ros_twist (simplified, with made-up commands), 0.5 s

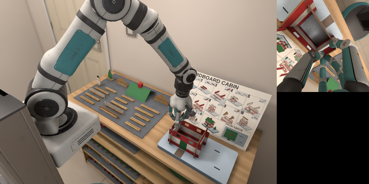R 470 -310 954, -1 -1 -100, 9 100 -1, 2, tips 0 -6 146, 41 -13 147, 6 8 146, -6 8 145, -41 -13 147. Base. Camera -161 -499 1577, 67 45 -59, 55 -84 -1

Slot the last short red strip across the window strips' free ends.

twist: {linear: {x: 0.000, y: 0.000, z: -0.030}, angular: {x: -0.01, y: 0.01, z: -0.01}}
gripper: {position: 0.000}
thumb: {thumb_x: 0.000, thumb_y: 0.000, thumb_z: 0.000}
index: {index_x: 0.000, index_y: 0.000, index_z: 0.000}
middle: {middle_x: 0.000, middle_y: 0.000, middle_z: 0.000}
ring: {ring_x: 0.000, ring_y: 0.000, ring_z: 0.000}
little: {little_x: 0.000, little_y: 0.000, little_z: 0.000}
cmd_vel: {linear: {x: 0.000, y: 0.000}, angular: {z: 0.000}}
